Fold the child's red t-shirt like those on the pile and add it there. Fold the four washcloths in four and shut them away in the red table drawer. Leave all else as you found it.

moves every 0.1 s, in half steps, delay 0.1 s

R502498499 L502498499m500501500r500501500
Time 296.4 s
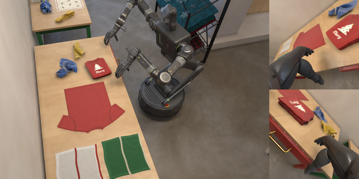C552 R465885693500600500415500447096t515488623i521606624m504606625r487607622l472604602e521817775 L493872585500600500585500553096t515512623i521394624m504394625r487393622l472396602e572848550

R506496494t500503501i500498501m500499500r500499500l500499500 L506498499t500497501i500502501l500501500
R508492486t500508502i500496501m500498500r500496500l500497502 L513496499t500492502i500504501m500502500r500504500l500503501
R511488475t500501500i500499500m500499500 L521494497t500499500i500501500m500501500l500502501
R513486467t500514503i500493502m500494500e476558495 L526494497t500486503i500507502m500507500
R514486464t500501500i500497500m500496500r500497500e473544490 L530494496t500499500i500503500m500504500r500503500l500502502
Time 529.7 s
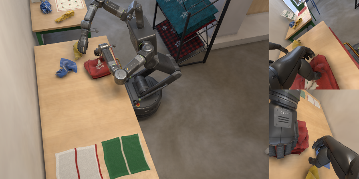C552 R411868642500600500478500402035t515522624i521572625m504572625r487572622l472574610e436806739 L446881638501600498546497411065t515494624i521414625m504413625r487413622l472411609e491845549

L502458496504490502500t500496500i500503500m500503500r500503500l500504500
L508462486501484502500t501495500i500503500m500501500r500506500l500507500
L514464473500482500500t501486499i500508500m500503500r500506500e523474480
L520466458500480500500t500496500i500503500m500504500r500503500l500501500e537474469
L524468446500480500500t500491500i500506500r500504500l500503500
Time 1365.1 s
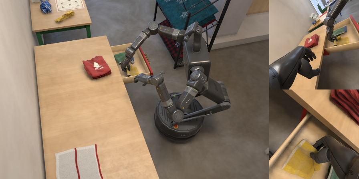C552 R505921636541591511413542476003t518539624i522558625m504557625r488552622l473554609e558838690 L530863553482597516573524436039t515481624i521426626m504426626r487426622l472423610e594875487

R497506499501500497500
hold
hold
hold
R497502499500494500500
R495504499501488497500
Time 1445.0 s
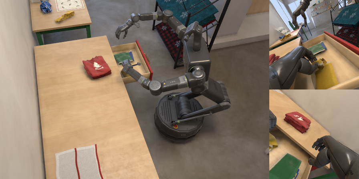C552 R488870693481597483413475457041t515519625i521574626m504574625r488575622l473577609e594831728 L508898629518593533532526409004t517459622i521441625m504441624r487444622l473443609e558855533

R509490492484508500500r500499500 L502446492501492506500
R509488492485508502500i500499500r500499500l500499500 L501444490501492506500t500490497
R511488491485508502500t500501500m500499500r500499500 L501442490503492505500
R513486490484506500500i500498500m500500501r500499500l500499500 L501440490504492507500m500503499e499464478
R513486490484506500500t500502500m500499500r500499500 L501438490502492508500t500490496i500509497r500501500l500501500
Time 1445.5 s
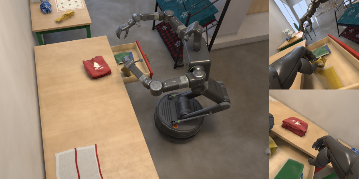C552 R489868691479594473411470466039t515520625i521573626m504573625r488574622l473576609e597832730 L508886627512593535536528411003t517459622i521440625m504441624r487444622l473443609e557849528

R512486488482508501500r500499500l500499500 L502438487501492506500m500504499
R513486486480510502500 L503436489504488507500
R514486485478512501500m500499500r500499500l500499500 L505434488505484509500
R518484480476512502500 L506430487506482510500t500489496
R519482477475512501500t500501500i500499500m500499500r500499500l500499500 L505428485507482512500e510442469
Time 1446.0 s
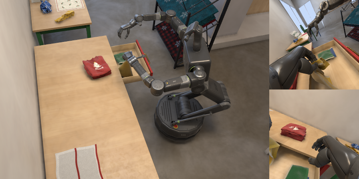C552 R492864688475587458409464480036t515521625i521572626m504572625r488573622l473575609e602834733 L508870625501592538543534416003t517459622i521440625m504441625r487445622l473444609e558837519

R521480472473512502500m500499500e521496508 L505426485509482511500
R521480469475512501500t500501500m500499500r500499500l500499500 L507426484506482510500
R522478466476512502500 L506424483506482510500
R524480465476512502500t500501500i500499500m500499500r500499500l499499500 L508424482506480510500
R524480463474512503500 L506422483509480511500
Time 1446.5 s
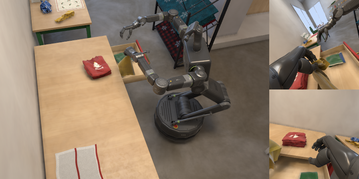C552 R496860682470578445408461496034t515522625i521571626m504571625r488571622l473574609e607833735 L508854622488590542551542425003t516459622i521440625m504441625r487445622l473444609e561825514

R524480463475512501500t500501500m500499500r500499500l500499500 L508422482509482511500
R524480463475512501500 L508422482506482510500
R524482463475512501500t500501500i500499500m500499500l500499500 L507424480506482510500e516462488
R524482463473510502500 L505426481506480510500e518466487
R525484464475510501500t500501500r500499500l500499500e504508500 L505432481506482510500r500501500e515474489
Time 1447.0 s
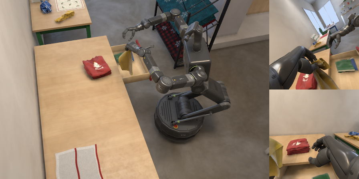C552 R502855672461562432409460515031t515523625i521570626m504570625r488570622l472572609e613833736 L508833618471585544559552438003t516458622i521440625m504441625r487445622l473444609e567813508

R524484465475510501500e510520501 L507430480506482510500e513474490
R524484465476512502500 L506430478504480511500
R523488468478512501500 L506430478504480511500
R523484468476512502500t500501500i500499500m500499500l500499500 L505428476505480513500
R523484468475512501500 L503430473505480513500
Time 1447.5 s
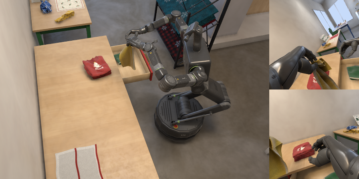C552 R507852664454548425412464531030t515524625i521569626m504569625r488569622l473572609e615839737 L509816613457580542563560450003t515458622i521441625m504441625r487446622l473444609e570807506

R525484467475512501500 L502430471503478512500i499509497
R524484465476510502500 L502432471503478512500e515466503
R525486467476510502500t500501500r500499500 L502430471503480512500e518466499
R525486467476510502500 L501432469504480511500e516470500
R526488466475512501500m500499500l500499500 L500432468504480511500e514474501
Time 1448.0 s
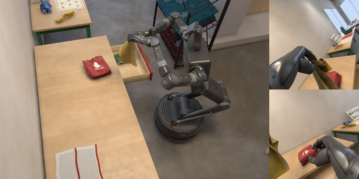C552 R512848657447533422416470545029t515525625i521568626m504568625r488569622l473571609e614841737 L508801607443574536563567462003t515458622i521441625m504441625r487446622l473444609e573801506

R525488464475512501500 L499432466505478513500e516474500
R525488464476512502500i500499500 L499432466504478514500
R526488466478510501500 L499432466504480514500l500501500
R526488466478510501500 L499434466503480512500
R522488471480508502500 L500444468503482510500
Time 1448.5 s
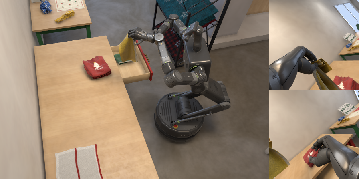C552 R518845648438515423422481559027t515525625i521567626m504567625r488568622l473570609e609847734 L507783598429565526561576477003t515458622i521441625m504441625r487446622l473444609e577794506

R518492476484508500500 L501456474502486508500
R510496485491504501500 L501476486
R505498493 L500488493
L502496496501498502500
hold
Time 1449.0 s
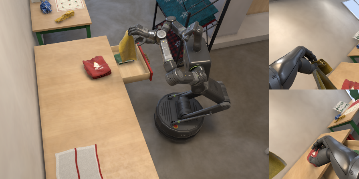C552 R520844644435507424424486564027t515525625i521567626m504567625r488568622l473570609e605850733 L506776594424562521559579483003t514458622i521441625m504441625r487446622l473444609e579792507

L503498498
hold
hold
hold
hold
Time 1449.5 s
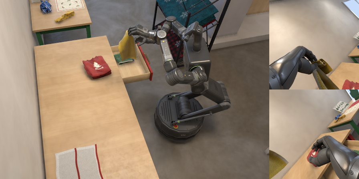C552 R520844644435507424424486564027t515525625i521567626m504567625r488568622l473570609e605850733 L506776594424561521559579483003t514458622i521441625m504441625r487446622l473444609e579792507

hold
hold
hold
hold
hold
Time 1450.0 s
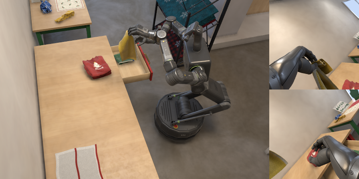C552 R520844644435507424424486564027t515525625i521567626m504567625r488568622l473570609e605850733 L506776594424561521559579483003t514458622i521441625m504441625r487446622l473444609e579792507

hold
hold
hold
hold
hold
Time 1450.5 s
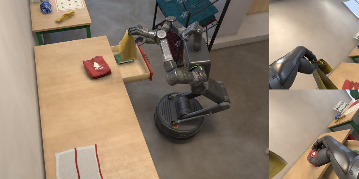C552 R520844644435507424424486564027t515525625i521567626m504567625r488568622l473570609e605850733 L506776594424561521559579483003t514458622i521441625m504441625r487446622l473444609e579792507

hold
hold
hold
hold
hold
